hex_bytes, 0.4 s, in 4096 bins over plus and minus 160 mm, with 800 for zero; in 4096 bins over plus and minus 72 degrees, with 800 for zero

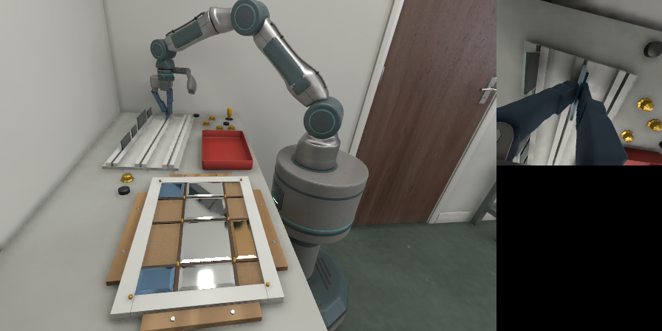R -322 356 1100, 0 100 0, 100 0 8, 4. Base. Camera 405, 4 48 88, 100 -8 0

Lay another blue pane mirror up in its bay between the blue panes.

7F78086A1800800800FFF800800800
